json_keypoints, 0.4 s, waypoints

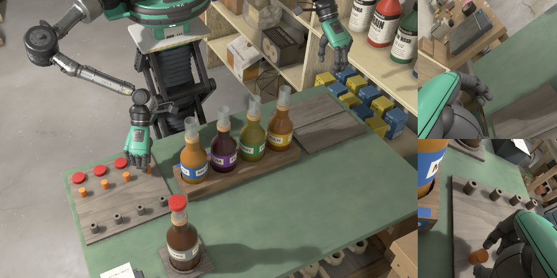R 480 -283 43, -1 -1 -100, 85 -52 0, 13, tips 15 27 124, 15 67 125, 6 43 74, -10 40 66, -21 39 59. L 521 341 257, 0 -1 -100, -100 -7 0, 53, tips 15 -13 124, 24 -80 126, 7 -81 125, -10 -40 66, -22 -40 59. Base. Camera 1367 -437 1043, -65 27 -71, 41 91 -3
{"right": {"points": [480.8, -282.5, 162.8, 465.4, -274.7, 42.9, 493.9, -292.0, 42.8], "thumb": [15.4, 26.9, 124.1], "index": [15.4, 66.9, 125.4], "middle": [6.3, 43.5, 73.7], "ring": [-9.8, 40.1, 65.8], "little": [-21.5, 39.1, 59.4]}, "left": {"points": [520.8, 342.4, 377.0, 484.6, 338.9, 257.0, 557.2, 343.8, 257.0], "thumb": [15.3, -12.7, 124.5], "index": [23.6, -80.4, 125.6], "middle": [6.6, -80.6, 125.4], "ring": [-9.7, -40.2, 66.1], "little": [-21.8, -39.6, 59.2]}, "base": [0.0, 0.0, 0.000]}

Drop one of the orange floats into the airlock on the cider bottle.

{"right": {"points": [480.9, -282.5, 159.8, 467.9, -276.0, 39.9, 491.7, -290.5, 39.8], "thumb": [15.5, 29.7, 124.6], "index": [15.8, 61.3, 125.5], "middle": [6.3, 43.5, 74.5], "ring": [-9.8, 40.1, 66.8], "little": [-21.3, 39.1, 59.5]}, "left": {"points": [520.8, 342.6, 376.9, 484.6, 339.0, 256.9, 557.2, 344.0, 256.9], "thumb": [15.2, -12.8, 124.5], "index": [23.5, -80.7, 125.6], "middle": [6.7, -80.8, 125.5], "ring": [-9.8, -39.9, 65.6], "little": [-21.7, -39.6, 59.2]}}
